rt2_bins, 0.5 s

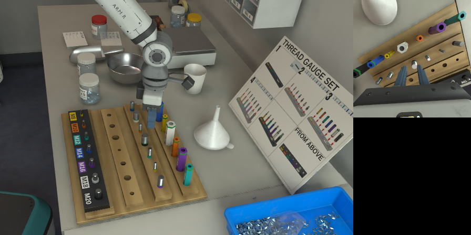R 646 34 118, 0 0 -100, -1 -100 0, 27. Base. Camera 694 -756 782, 2 77 -63, 99 6 10

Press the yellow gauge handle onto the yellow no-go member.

0 152 178 118 128 129 106 193 128 128 128
